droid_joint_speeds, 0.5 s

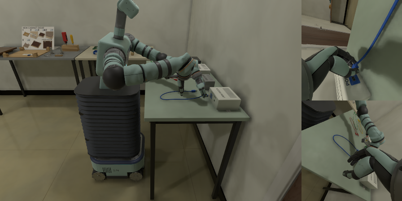R joints 23 96 -3 108 150 -83 -39, 438 -351 948, 10 -2 -100, 15 99 0, 26, tips 13 20 105, 20 59 106, 6 59 106. L joints 83 0 -45 53 65 -63 -25, 615 -190 844, 50 1 -87, 0 100 1, 10, tips 12 -27 104, 19 -50 105, 5 -49 105. Torso joints 167. Base. Camera 277 -1131 1343, 0 87 -50, 100 0 0

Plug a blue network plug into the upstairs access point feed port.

[0.00, 0.00, 0.00, 0.00, 0.00, 0.00, 0.00, 0.67, 0.000, 0.000, 0.000, 0.000, 0.000, 0.000, 0.000, 0.000, 0.000, 0.06, -0.03, 0.04, -0.22, 0.08, 0.07, -0.19, 1.00, 0.000, 0.000, 0.000, 0.000, 0.000, 0.000, 0.000, 0.000, 0.000, 0.000, 0.000, 0.000, 0.000]
